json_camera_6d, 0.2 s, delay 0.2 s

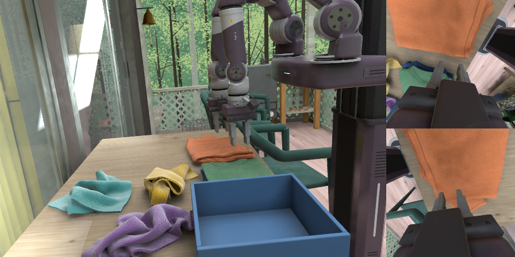R 111 0 1148, 8 96 26, -99 11 -10, 29. L 152 40 967, 9 96 25, 98 -13 17, 35. Base. Camera 373, -8 -96 -26
{"right": {"position": [0.111, 0.000, 1.148], "rotation": [0.121, 0.246, -0.962, -0.989, 0.109, -0.097], "gripper": 0.029}, "left": {"position": [0.152, 0.040, 0.967], "rotation": [-0.197, -0.232, 0.953, 0.977, -0.131, 0.170], "gripper": 0.035}, "base": [0.000, 0.000, 0.000]}

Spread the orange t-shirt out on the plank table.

{"right": {"position": [0.149, -0.009, 1.191], "rotation": [0.000, 0.261, -0.965, -0.997, 0.081, 0.021], "gripper": 0.029}, "left": {"position": [0.172, 0.032, 1.006], "rotation": [-0.069, -0.244, 0.967, 0.994, -0.099, 0.046], "gripper": 0.035}, "base": [0.000, 0.000, 0.000]}
